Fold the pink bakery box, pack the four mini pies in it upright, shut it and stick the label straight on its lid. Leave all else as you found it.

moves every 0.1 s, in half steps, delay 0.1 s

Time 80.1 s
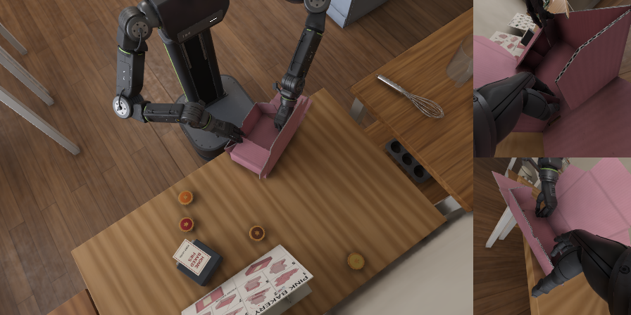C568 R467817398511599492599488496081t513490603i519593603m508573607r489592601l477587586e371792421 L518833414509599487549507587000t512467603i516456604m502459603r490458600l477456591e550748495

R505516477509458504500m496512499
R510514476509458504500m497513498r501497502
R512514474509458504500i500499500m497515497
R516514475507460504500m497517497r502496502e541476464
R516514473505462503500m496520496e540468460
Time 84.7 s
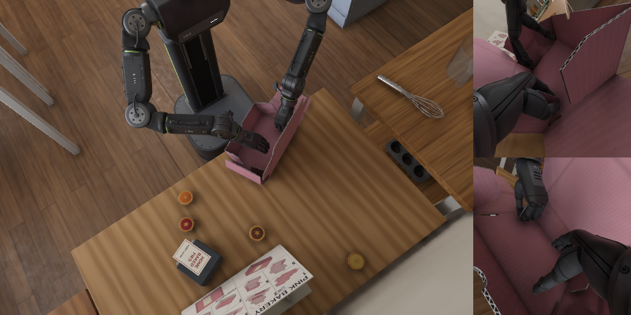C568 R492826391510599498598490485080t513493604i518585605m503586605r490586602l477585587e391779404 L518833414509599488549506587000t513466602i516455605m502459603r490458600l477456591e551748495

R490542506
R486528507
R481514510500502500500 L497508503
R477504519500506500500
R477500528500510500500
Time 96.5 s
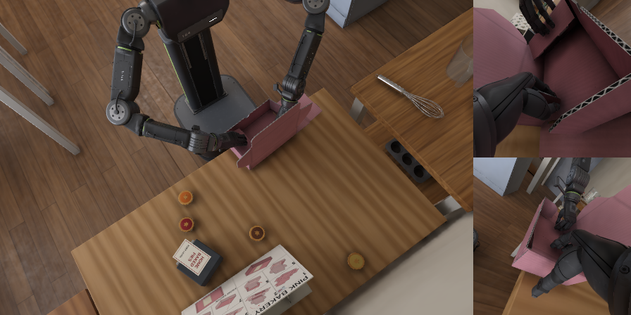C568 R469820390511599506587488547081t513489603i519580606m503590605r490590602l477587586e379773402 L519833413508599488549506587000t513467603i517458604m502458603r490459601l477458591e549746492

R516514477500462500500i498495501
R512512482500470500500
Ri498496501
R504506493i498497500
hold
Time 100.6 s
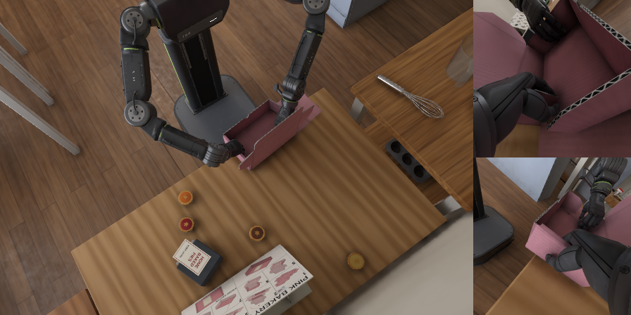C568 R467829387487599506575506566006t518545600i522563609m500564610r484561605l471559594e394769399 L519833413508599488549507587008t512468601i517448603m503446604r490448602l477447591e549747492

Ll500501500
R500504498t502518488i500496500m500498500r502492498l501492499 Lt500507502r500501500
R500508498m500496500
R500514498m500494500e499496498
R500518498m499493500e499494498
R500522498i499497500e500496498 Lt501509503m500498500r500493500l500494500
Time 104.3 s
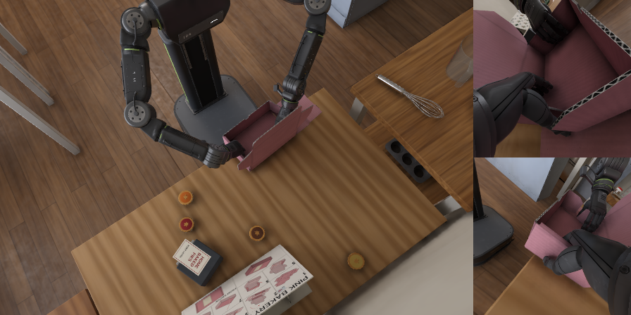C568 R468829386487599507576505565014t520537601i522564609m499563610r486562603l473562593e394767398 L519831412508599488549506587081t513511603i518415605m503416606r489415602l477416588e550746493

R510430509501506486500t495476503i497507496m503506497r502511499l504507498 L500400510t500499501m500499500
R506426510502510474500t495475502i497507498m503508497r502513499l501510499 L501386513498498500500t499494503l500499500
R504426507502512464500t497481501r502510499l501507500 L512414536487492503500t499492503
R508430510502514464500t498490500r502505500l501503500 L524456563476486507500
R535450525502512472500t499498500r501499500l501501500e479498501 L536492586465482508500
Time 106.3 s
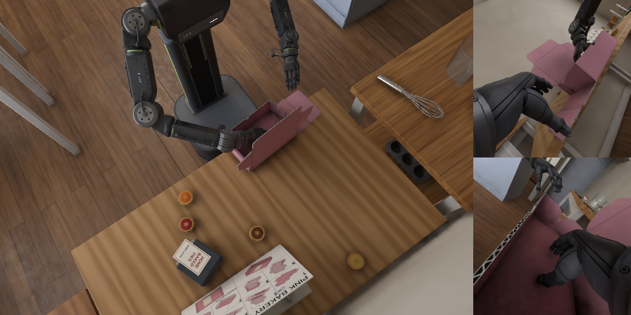C568 R492831400515599508586483549052t513507605i518572605m503572605r489573602l477575592e398776403 L527825461515564425507575566080t512507604i518415605m503415606r489415602l477415587e498794574

R498526500 L459586554459474507500e304556441
L459598519459476507500e374548422
Rt500498500 L462604487459476507500e435548409
Rt500497501 L468606460459476507500e481552397
L474592451465478508500e507546399
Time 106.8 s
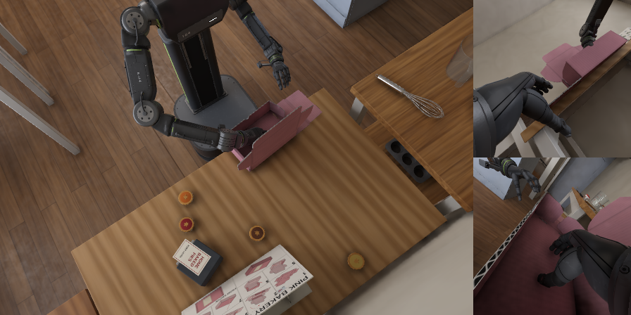C568 R492832400514599507586485549051t513508604i518572605m503572605r489573602l477575592e399775403 L519844465526540412494591540080t512507604i518415605m503415606r489415602l477415587e471805558

Rt499496501 L484560463478484505500e512530429
L492530480
hold
Rt498495501
hold
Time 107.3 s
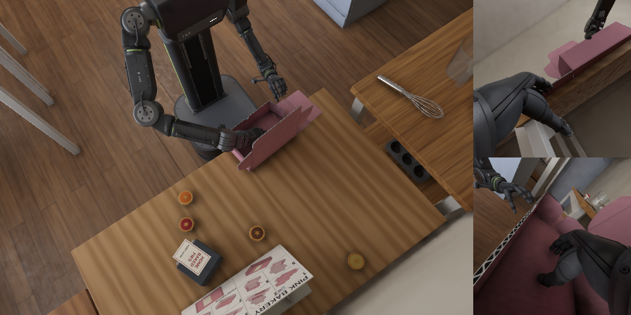C568 R492831400513599507586485549051t513508604i518572605m503572605r489573602l477575592e399775403 L517852460532532411489595530080t512507604i518415605m503415606r489415602l477415587e472809549

hold
Rt498494500
hold
Rt497494500
Rt497494500 L503500497
Rt497493500
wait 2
L516490457e526508485
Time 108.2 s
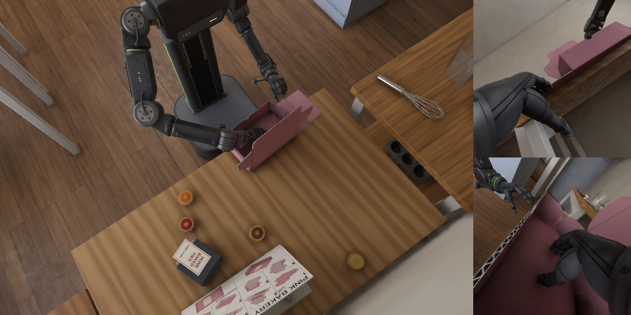C568 R492831400513599507586485549052t513508605i518572605m503572605r489573602l477575592e399775403 L517851460531532411489595530080t512507604i518415605m503415606r489415602l477415587e472809549

Rt497493500 L530478423e545512473
Rt497492500 L534462424508506502500e546506494
L524452456517512506500e538492531
L512442484525516508500
L501440494529520509500
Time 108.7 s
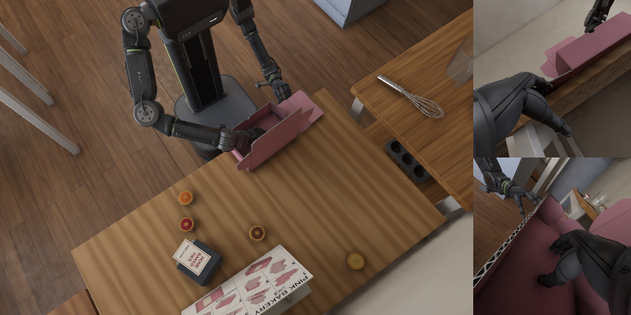C568 R492831400513599507586485549052t511507605i518572605m503572605r489573602l477575592e399775403 L522845450527537411489593536079t512507604i518415605m503416606r489415602l477415587e480809551

L496440493529522507500m500498499
Rt501493500 L490446490529522507500m500497499
Rt502493500 L493456486526526504500i500496499
Rt503493500 L499464487522530503500i500494499m499497500
Rt504493500 L510460490522532503500i501493498
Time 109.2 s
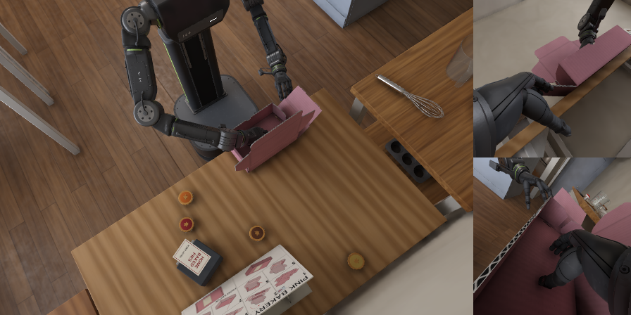C568 R492831400513599506586485549053t509506604i518572605m503572605r489573602l477575592e399775403 L520835449511556418493583556077t512506604i517419606m504415605r489415602l477415587e497802563

Rt505494500 L520452494524532501500i501492498
Rt505494500 L522442495526530502500m500501500
Rt505494500 L520438492527530500500i501492497
Rt506494500 L517434488529532498500
Rt506495500 L514434485528532496500i501496498
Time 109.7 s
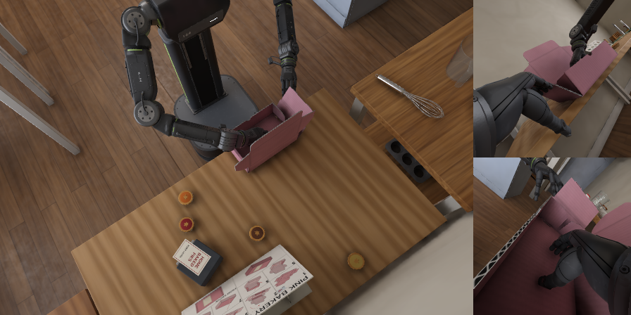C568 R493831400513599506586485549054t510506604i518572605m503572605r489573602l477575592e399775403 L523824448493570429506571570080t512507604i517414605m503414605r489415602l477415587e528784563

Rt507495500 L512438484528530496500
L508442483524526495500
Rt507495501 L503450476522526495500
Rt507495501 L495464466515526495500i501495497
L490474455513528495500i502496497
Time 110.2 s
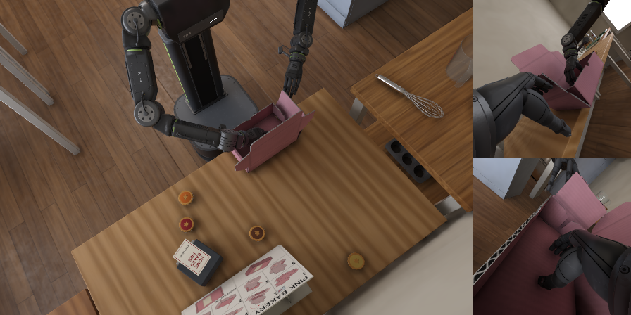C568 R493832400513599506586485549053t511506604i518572605m503572605r489573602l477575592e399775403 L524812444483582445524557578079t512506604i517415606m503414605r489415602l477415587e550759551

Rt508495501 L482482445512532494500i501495497
L477486437514536493500i501495496
Rt508496501 L473498432514540493500i500495498e525468391
Rt508496501 L471510432514542491500i500497499
Rt509496501 L472526436515542489500i500500501
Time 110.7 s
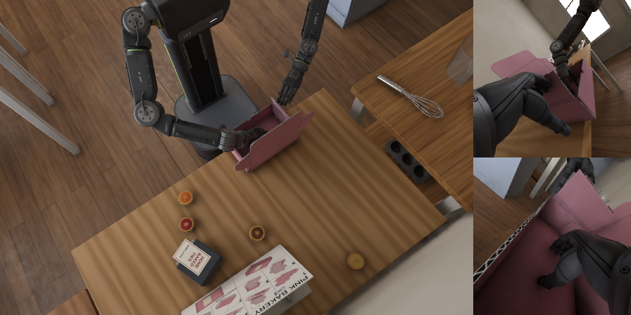C568 R493831400513599506586485549053t511506604i518572605m503572605r489573602l477575592e399775403 L520810433474587458545549574081t512507604i518411603m503414605r489415602l477415587e557751530

Rt509497501 L474538443518542486500i500500501
L481546457521538482500
L489548469521534478500i499502501
L494544482527524473500i499504502
Rt509496500 L500540492530514470500
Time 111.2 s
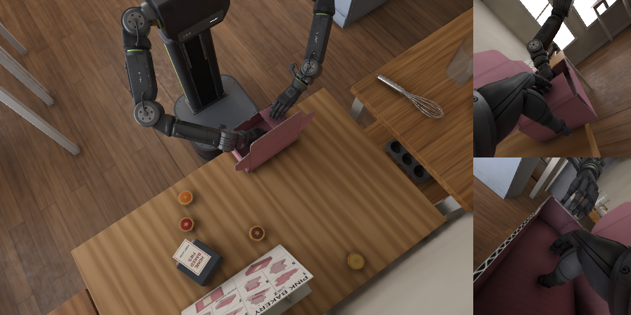C568 R493831400513599506586485549053t512507605i518572605m503572605r489573602l477575592e399775403 L516818424475594478570534563081t512506604i518412604m503415605r489415602l477415587e555749508

L505538503535506471500
L510540510540504476500m500501501
Rt510496500 L512542517543502481500
L511540515540502485500
L508526510529502488500i500502500
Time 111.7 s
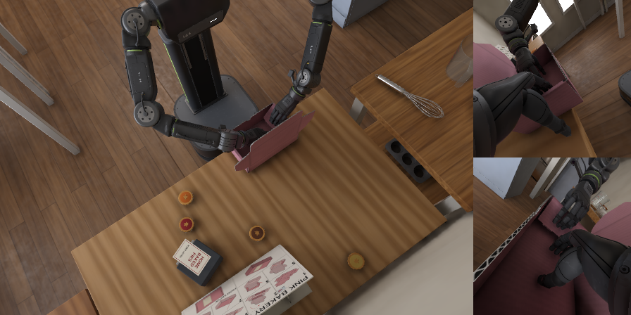C568 R493831399513599506586485549052t512507604i518572605m503572605r489573602l477575592e399775403 L518827426491599505577504564081t512506604i517414605m503413605r489413602l477415587e551740494

R494524507t510496501 Li500501500m500503500
L501504502l500501501
hold
Lr500502500
Lt501499500i500502500m500499500r500499500l500499500
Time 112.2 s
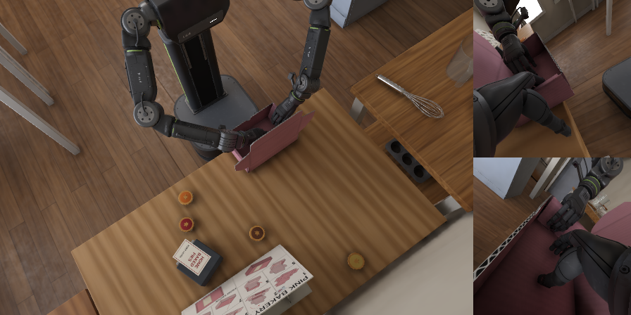C568 R492831399514599506586485549052t512508604i518572605m503572605r489573602l477575592e399775403 L519829427495599514577494563080t512506604i517415605m503414605r489414602l477415587e549739490

Lt503486500i501507501r500499500
Lt504476501i501514502
Rt511495500 Lt504464499i500499500m500503500r500510500
Lt504462493m500516500r500518502
Lt504465489i500504500m500517501r498518501l500509504
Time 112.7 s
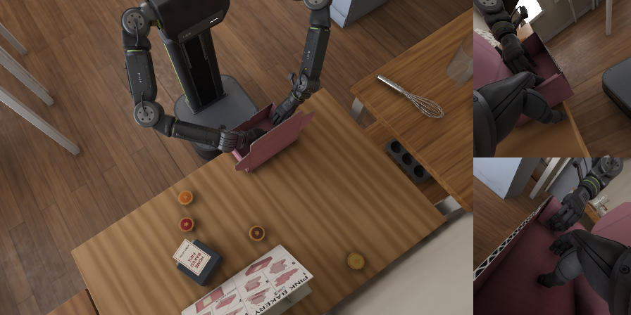C568 R492831399513599506586485549052t512507604i518572605m503572605r489573602l477575592e399775403 L519829427496599514577494563042t517471604i518417606m503418605r489418602l477414587e549739490

Lt503474488i500515501m498510503r495516502l500512505
Lt502484492i501518502m497508504r495517500
Lt503475483i502512501r496518500
Lt504474482i504512501m498510502r497519499
Li504514501m499512501l501502501
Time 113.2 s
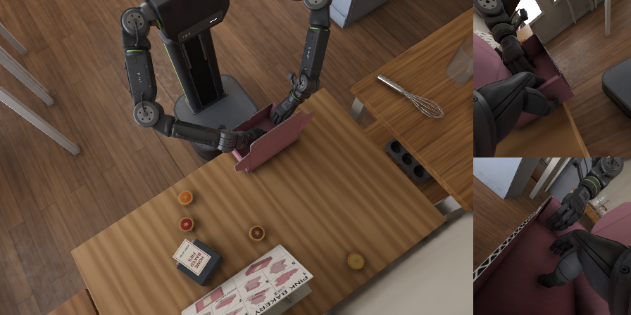C568 R492831399514599506586485549052t512508604i518572605m503572605r489573602l477575592e399775403 L518829427495599514578495562021t517457600i520425607m500423609r484424604l476425592e549739491

Rt512495501 L504504499500496500500i504514501m500511501r499518499
Rt512495501 L502504499i501515500l503501500
Lt505475481
hold
hold
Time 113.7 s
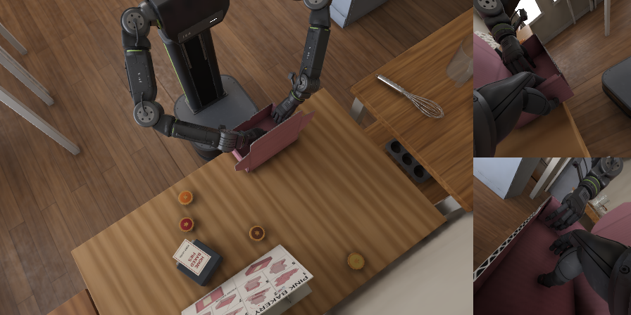C568 R493831399514599506586485549052t512507605i518572605m503572605r489573602l477575592e399775403 L519829427495599514578495562015t518456600i524430608m500428610r483428604l475428592e549739491

L502500500
Rt512494500 L502498500
L502494500
L502492499
L502490499
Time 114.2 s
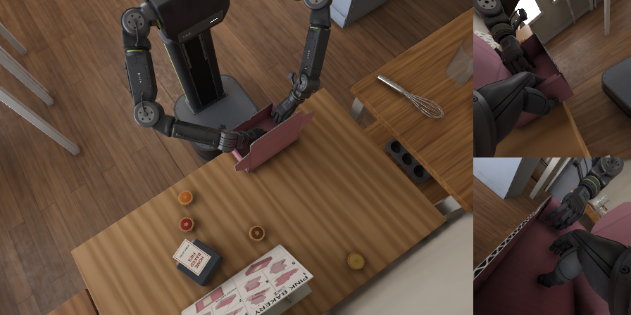C568 R493831399513599506586485549052t513507605i518572605m503572605r489573602l477575592e399775403 L519829428496599514578494562013t518456600i523431608m500429610r483429604l475429592e549738491

Lm500506500r500514498
Rt512494499 L500492498m500507500r500514498
Lm500508500r500515498
Lm500508500r500515498
hold
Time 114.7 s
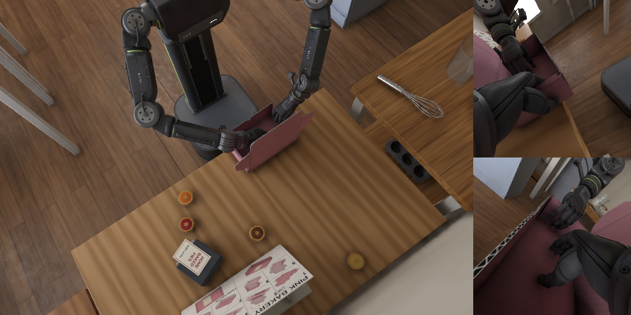C568 R493832399513599506586485549052t513507604i518572605m503572605r489573602l477575592e399775403 L519828428496599515578494562011t518456600i523434608m500432611r482432604l474430593e549738491

Li499509499m500508500r501515498
hold
hold
L502490499
Rt512495501 L502488499
